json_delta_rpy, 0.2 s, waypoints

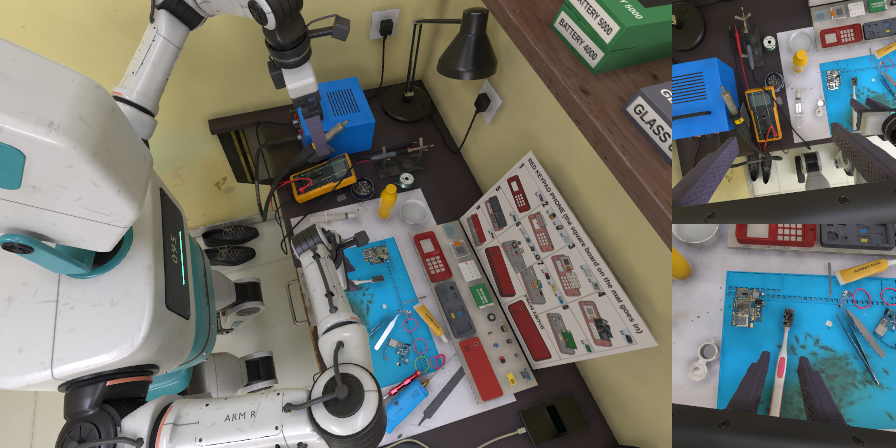R 452 -20 54, 34 -4 -94, -11 -99 0, 39. L 429 228 351, 18 0 -98, -1 -100 0, 128. Base. Camera 333 -268 898, 13 43 -89, 97 -26 2

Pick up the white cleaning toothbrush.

{"right": {"position": {"x": -0.2, "y": -0.1, "z": -0.2}, "rotation": {"roll": 0.1, "pitch": 0.0, "yaw": 0.0}}, "left": {"position": {"x": -0.1, "y": 0.0, "z": -0.1}}, "base": {"forward": 0.2, "left": 0.0, "turn_left": 0.0}}
